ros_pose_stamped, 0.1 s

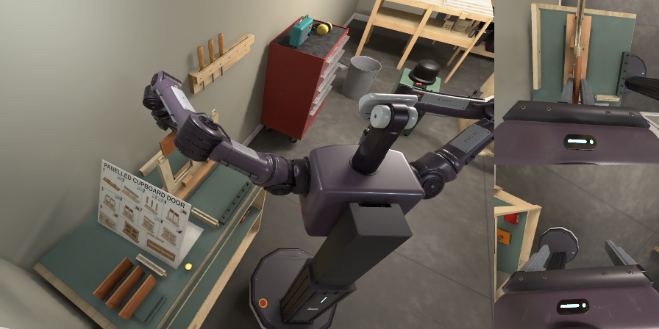R 430 -275 230, 0 0 -100, 0 -100 0, 110. L 353 603 340, 27 -16 -95, -51 -86 0, 13. Base. Camera -410 361 1050, 64 -4 -76, 0 -100 5
right_pose: {position: {x: 0.4305, y: -0.2751, z: 0.2304}, orientation: {x: 1.000, y: 0.000, z: -0.001, w: 0.000}}
right_gripper: {position: 0.1100}
left_pose: {position: {x: 0.3527, y: 0.6032, z: 0.3399}, orientation: {x: 0.953, y: -0.260, z: 0.151, w: 0.043}}
left_gripper: {position: 0.0133}
base: {forward: 0.0000, left: 0.0000, turn_left: 0.000}

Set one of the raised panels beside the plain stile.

right_pose: {position: {x: 0.4305, y: -0.2756, z: 0.2302}, orientation: {x: 1.000, y: 0.000, z: -0.001, w: 0.000}}
left_pose: {position: {x: 0.3524, y: 0.6029, z: 0.3293}, orientation: {x: 0.953, y: -0.260, z: 0.151, w: 0.042}}
left_gripper: {position: 0.0000}
base: {forward: 0.0000, left: 0.0001, turn_left: 0.000}
